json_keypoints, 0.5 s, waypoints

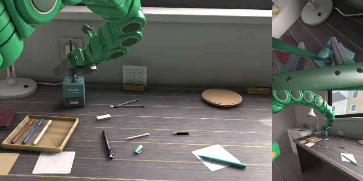R 592 610 120, -41 71 -57, 91 31 -27, 56. Camera 182 -304 489, 56 72 -41, 80 -61 1
{"arm": {"points": [641.5, 524.7, 188.8, 557.7, 598.4, 130.6, 627.0, 622.0, 110.3]}}

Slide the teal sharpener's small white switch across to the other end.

{"arm": {"points": [649.4, 520.1, 187.4, 565.5, 593.7, 129.3, 635.0, 617.3, 108.8]}}
